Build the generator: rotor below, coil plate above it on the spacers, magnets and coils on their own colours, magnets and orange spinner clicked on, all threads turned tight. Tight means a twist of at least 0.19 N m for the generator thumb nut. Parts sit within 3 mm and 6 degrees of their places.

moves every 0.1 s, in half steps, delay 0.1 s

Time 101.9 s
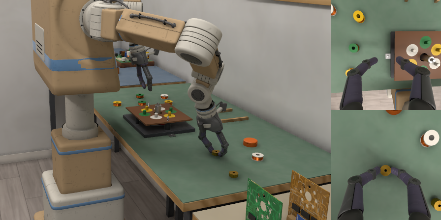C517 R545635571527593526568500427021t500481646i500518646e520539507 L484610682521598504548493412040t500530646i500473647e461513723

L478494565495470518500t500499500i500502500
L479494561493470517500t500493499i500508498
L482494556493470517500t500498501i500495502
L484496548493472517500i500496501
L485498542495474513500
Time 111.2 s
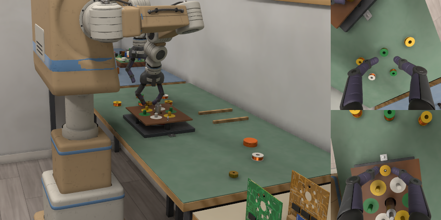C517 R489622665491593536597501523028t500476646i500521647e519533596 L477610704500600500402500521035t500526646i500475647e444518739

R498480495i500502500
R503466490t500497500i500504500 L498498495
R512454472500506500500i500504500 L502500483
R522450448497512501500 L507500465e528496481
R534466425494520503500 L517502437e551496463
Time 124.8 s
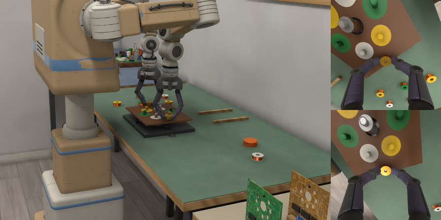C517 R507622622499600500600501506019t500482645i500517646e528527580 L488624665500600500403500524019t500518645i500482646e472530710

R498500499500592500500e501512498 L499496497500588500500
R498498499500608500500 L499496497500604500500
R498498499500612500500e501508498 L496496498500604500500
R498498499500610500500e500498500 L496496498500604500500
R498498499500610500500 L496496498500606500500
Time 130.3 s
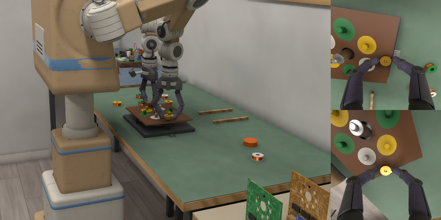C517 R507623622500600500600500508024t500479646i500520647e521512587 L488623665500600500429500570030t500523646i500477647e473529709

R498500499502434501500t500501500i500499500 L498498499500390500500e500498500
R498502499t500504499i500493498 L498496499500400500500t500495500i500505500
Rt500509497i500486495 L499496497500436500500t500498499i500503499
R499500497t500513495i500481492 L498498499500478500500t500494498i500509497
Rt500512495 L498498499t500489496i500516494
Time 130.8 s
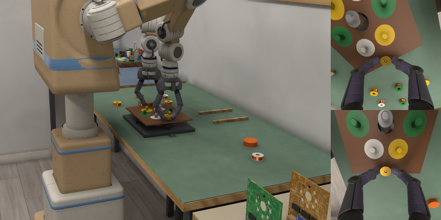C517 R507623622499600500593501536020t500481646i500517646e520511588 L488623665500600500400500508021t500519646i500481646e472530709

Rt500513495i500481492 Lt500488495i500518493
Lt500487495i500519493
hold
hold
R499500497
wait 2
R499500497498544499500 L498496499500544500500e501484498
R499500497498588499500 L498496499500590500500
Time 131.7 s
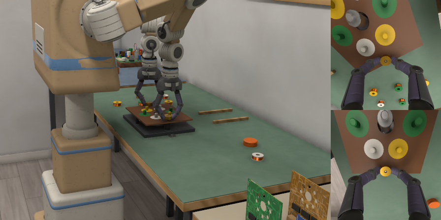C517 R507623622499600500595501532019t500481645i500517646e521511588 L488623665500600500401500512018t500518645i500483646e472530709

R499500497501604498500 L498498499500608500500
R499500497501606498500 L498496499500608500500
R497498496500608500500 L496496498500608500500e501482494
R499498497500610500500 L496498498500610500500
R498500499500608500500 L498496499500610500500
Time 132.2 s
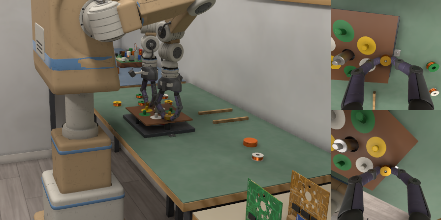C517 R507623622499600500573501432019t500481645i500517646e525517584 L488623665500600500466500594018t500517645i500482646e473525707

R496500498498608499500 L498496499500610500500e500480491
R498498499498608499500 L498496499500610500500
R498498499500606500500e505516496 L496496498500608500500
R498498499500606500500 L496498498500608500500
R498498499500608500500 L498496499500610500500e501480485
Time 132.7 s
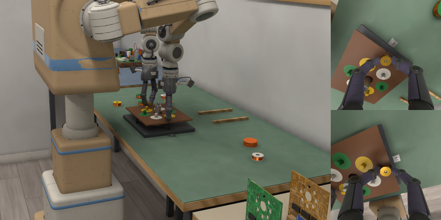C517 R507623622500600500482500402019t500481645i500517646e527522582 L488623665500600500563501578018t500518646i500483646e473520705

R498500499498606499500 L498496499501608498500
R498498499498606499500 L498496499501610498500
R498498499500606500500 L497496501500608500500
R498500499500608500500 L497496501500608500500e499480484
R500498500498606499500 L498496499500610500500
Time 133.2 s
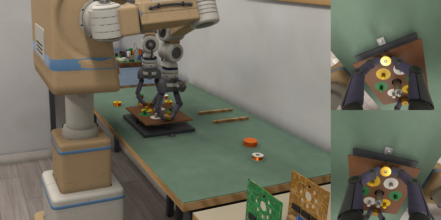C517 R507623622500600500407500462019t500482645i500517646e528528580 L488623665500600500599500488018t500518646i500483646e473515701

R498498499498606499500e503510499 L497496501500610500500
R498498499500608500500 L497496501501610498500e500496496
R498498499500610500500e501500498 L498496499501610498500
R500498500498608499500 L498496499500610500500e500504504
R498498499498606499500 L498496499500608500500
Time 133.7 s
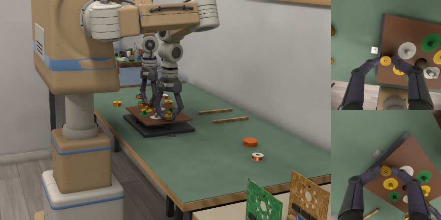C517 R507623622500600500418500558019t500482645i500518646e528530580 L488623665500600500540500409018t500518646i500483646e473513699

R498498499500606500500e501500498 L500496500500608500500
R499498497500606500500e500492500 L498496499500610500500e500502504
R499498497500608500500e498496499 L498496499500610500500
R500498500500606500500t500509497i500486495e501496498 L500496500500608500500t500490497i500514495
R499498497500606500500t500503499i500495499 L498496499500610500500t500497499i500505498
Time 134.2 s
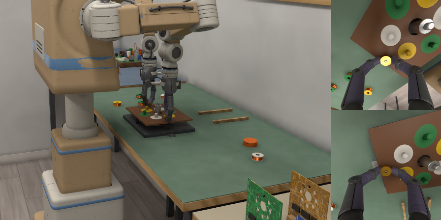C517 R507623622500600500504500600019t500482645i500517646e528529580 L488623665500600500443500418019t500518646i500483646e473512698

R499498497500600500500t500499500i500501500 L498496499500602500500t500501500i500499500
R498498499500562500500t500497500i500503500 L498496499500562500500t500503500i500497500
R498498499500514500500t500497500 L498498499500514500500t500504500i500496500
R497498501500458500500i500502500e497488505 L498498499500458500500
R497498501501414498500 L498498499500414500500
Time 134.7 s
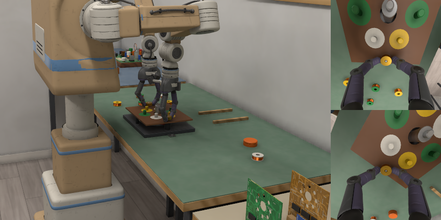C517 R508624622499600500544500590025t500479645i500520646e529531579 L488623665500600500415500448026t500522646i500479647e473510696

R496498498501394498500 L496498500500396500500
R496498498500390500500i500501500e493480510 L496498500500390500500i500499500
R498498499500390500500 L498498499500390500500
R498498499500392500500 L499498497501392498500
R498498499500392500500i500501500 L498498499501392498500
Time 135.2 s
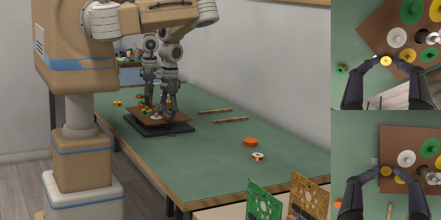C517 R507624622500600500442500581026t500478645i500521646e528525581 L488623665500600500505500400029t500523646i500477647e473515701

R498498499500390500500e494482508 L496496498500390500500
R498498499500394500500i500501500 L498496499500394500500
R496498498500392500500 L498498499500392500500e500514509
R498498499500390500500 L498498499501390498500
R498498499500392500500e490480511 L498498499501392498500
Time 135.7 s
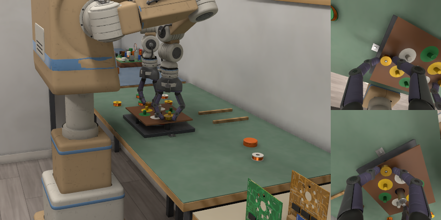C517 R507624622500600500400500492027t500479645i500522646e526520583 L488623665500600500588500453029t500523646i500477647e473520705

R498498499500392500500 L496498498500392500500
R496496498500390500500 L498498499500390500500
R498498499502392501500 L498498499500392500500
R498498499502392501500t500499500e489482508 L498498499500392500500e502516505
R498496499500394500500 L498498499500394500500
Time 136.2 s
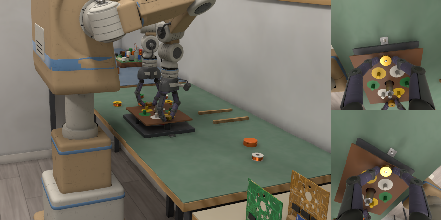C517 R507624622500600500454500411027t500479645i500522646e523515586 L488623665500600500586500550029t500523646i500477647e473525707

R497498496501390498500 L496496498500390500500
R498498499502390501500t500499501e497494501 L497496501500390500500
R498498499500390500500 L498498499500390500500
R500498500500392500500e503504499 L499498497500392500500e500514504
R498498499500392500500t500499500 L498498499500392500500e500496500
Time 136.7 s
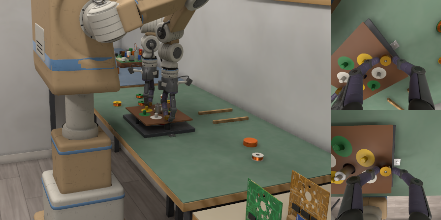C517 R507623622500600500553500415028t500477646i500522646e521513587 L488623665500600500501500600029t500523646i500477647e472530709

R499498497502392501500e501502498 L498498499500392500500
R497498496500390500500e505506496 L496498498500390500500e499506502
R498498499500390500500 L496498498500390500500e500498500
R498498499500390500500t500505500i500496500 L498498499500392500500t500495500i500505500e500498500
R498498499500390500500 L498496499500390500500
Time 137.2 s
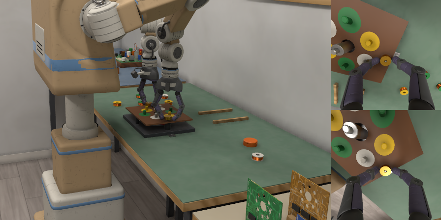C517 R508624622500600500600500501027t500478646i500522646e520511588 L488623665500600500416500554028t500522646i500478647e472529709

R498498499502400501500 L498496499500398500500t500495500i500505500
R498498499502436501500t500499500i500496500 L498498499500436500500t500498499i500503499e499506502
Rt500504499i500495499 L498498499500478500500t500494497i500510496
Rt500509497i500488496 Lt500489495i500517493
Rt500514495i500483493 Lt500488495i500518492
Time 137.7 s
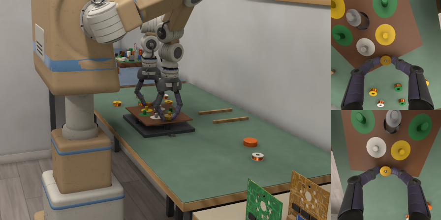C517 R507623622499600500588501547021t500481646i500518646e519510589 L488623665500600500400500508019t500518645i500482646e472531710

R498498499500508500500 L497496496500508500500t500488496i500518493
R498498499500544500500t500514495i500482493 L497496496500546500500i500518493
R499498497500586500500 L498496499500586500500
R499498497501604498500t500513495 L498496499500604500500
R498498499498608499500 L497496496500608500500e503478490
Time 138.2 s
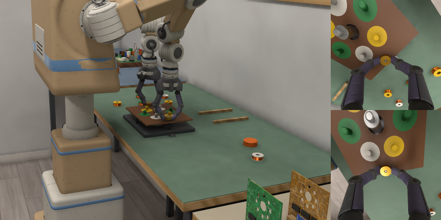C517 R507624622499600500600501496019t500482646i500517646e521512587 L488623665500600500418500557019t500517645i500482646e472529709

R498498499498610499500 L496496498500610500500
R498498499501608498500 L498498499500608500500
R499496497501610498500 L496496498500610500500
R499498497500608500500e510518489 L496496498500610500500
R500498500500608500500 L496496498500608500500
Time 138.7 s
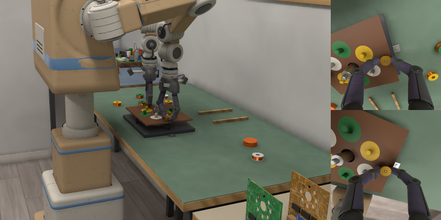C517 R507624622500600501549501413019t500482646i500517646e524517584 L488623665500600500506500600018t500518646i500482646e473524707

R498496499498610499500 L496496498500608500500e501478489
R499496497498610499500 L496496498500610500500
R499498497500610500500 L497496501500612500500
R499498497500606500500e506516492 L497496501500608500500
R499498497498608499500 L497496501500608500500e499478488
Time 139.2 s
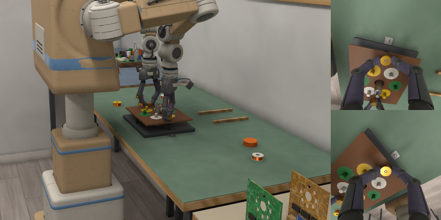C517 R507624622500600501452501412019t500482646i500517646e527522582 L488623665500600500588500547019t500518646i500483646e473519704

R499496497498610499500 L497496501500610500500
R499498497500610500500 L497496501500608500500
R499498497500610500500 L497496501501608498500
R499498497498606499500 L497496501501608498500e499480484
R499498497498608499500 L497496501502610501500
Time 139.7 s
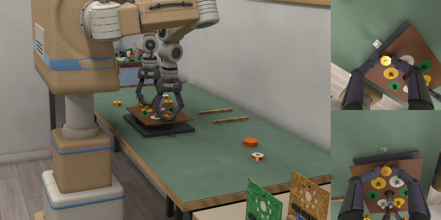C517 R507624622500600500400500496019t500482645i500518646e528528581 L488623665500600500586500449018t500518646i500483646e473514700

R499498497500608500500e503514495 L499496502502610501500e500492491
R498496499500606500500 L500496500500606500500
R498496499500610500500e500500500 L500496500500608500500e499498502
R498498499500608500500e500496500 L500496500500608500500e500506509
R498498499500606500500e500500500 L500496500500608500500
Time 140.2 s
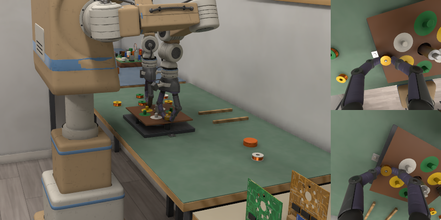C517 R507624622500600500444500583019t500483645i500518646e528530580 L488623665500600500501500400019t500518646i500483646e473513699

R498496499500608500500e500496500 L498496499500608500500e499498502
R498498499500608500500t500509497i500486495 L498496499500608500500t500490496i500513495
R498496499500610500500t500503499i500495499 L498496499498610499500t500497499i500505499
R498496499500604500500t500499500i500501500e505512496 L498496499500604500500t500501500i500499500
R498498499500564500500t500497500i500503500 L498496499500564500500t500503500i500497500
